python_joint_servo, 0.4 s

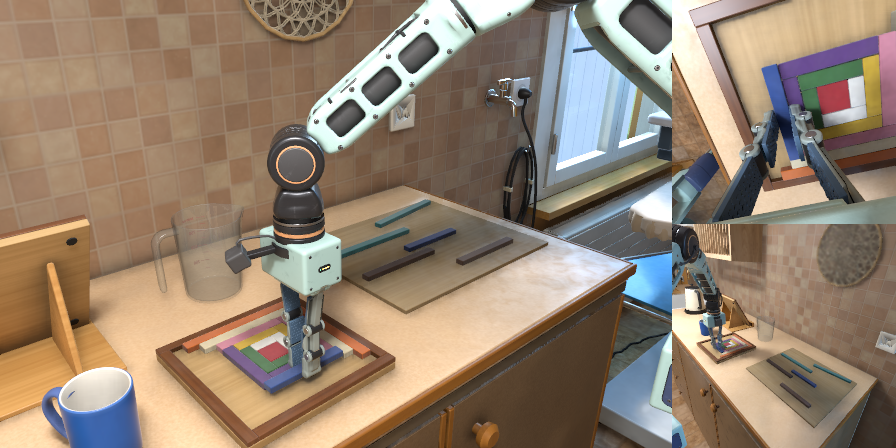R joints -25 44 13 89 -11 49 -38, 489 314 45, 0 1 -100, 99 -17 0, 17. Torso joints 437. Base. Camera 38 783 513, 59 -71 -39, -77 -64 -1
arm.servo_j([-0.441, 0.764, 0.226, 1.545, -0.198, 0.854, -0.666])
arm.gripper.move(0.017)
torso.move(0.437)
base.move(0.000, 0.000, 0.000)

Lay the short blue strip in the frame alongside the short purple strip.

arm.servo_j([-0.446, 0.767, 0.222, 1.538, -0.203, 0.863, -0.663])
arm.gripper.move(0.032)
